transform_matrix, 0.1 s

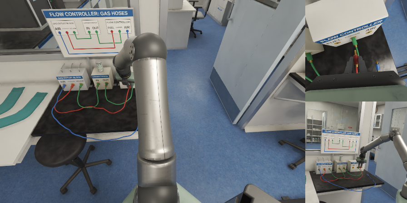R 549 -372 89, 16 -29 -94, -87 -49 0, 14. Base. Camera -16 88 675, 45 -54 -71, -77 -64 0
matrix: 0.465 -0.870 0.163 0.549 -0.820 -0.493 -0.292 -0.372 0.335 0.002 -0.942 0.089; gripper: 0.014
base: 0.000 0.000 0.000

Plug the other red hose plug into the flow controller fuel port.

matrix: 0.571 -0.796 0.201 0.571 -0.750 -0.605 -0.268 -0.359 0.335 0.002 -0.942 0.088; gripper: 0.000
